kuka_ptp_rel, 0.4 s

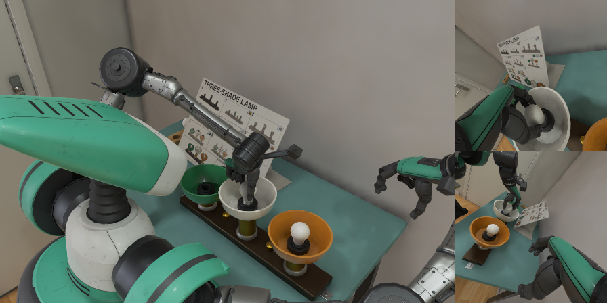R joints 107 57 -72 61 126 -99 -63, 540 -331 274, 2 14 -99, 18 97 14, 70, tips 15 5 124, 23 90 125, 6 89 125, -10 40 66, -21 39 60. L joints 148 4 -115 103 110 -92 136, 417 -9 189, 1 1 -100, -60 -80 -1, 37, tips 15 -20 124, 24 -72 125, 6 -72 125, -10 -40 65, -21 -39 59. Torso joints 224. Base. Camera -137 -504 823, 57 59 -57, 71 -70 -1

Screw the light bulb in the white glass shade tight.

R: PTP_REL {A1 -0.13, A2 0.02, A3 -0.04, A4 0.01, A5 0.01, A6 0.08, A7 -0.08}
R: GRIP(69.8)
L: PTP_REL {A1 -3.65, A2 12.97, A3 5.02, A4 13.04, A5 -17.03, A6 9.81, A7 -21.15}
L: GRIP(20.5)
L: SET_thumb({thumb_x 0.3, thumb_y -8.4, thumb_z -3.2})
L: SET_index({index_x 0.0, index_y 5.7, index_z -1.5})
L: SET_middle({middle_x 0.0, middle_y 5.7, middle_z -2.4})
L: SET_ring({ring_x 0.0, ring_y 0.1, ring_z -2.4})
L: SET_little({little_x 0.8, little_y -1.1, little_z -1.4})
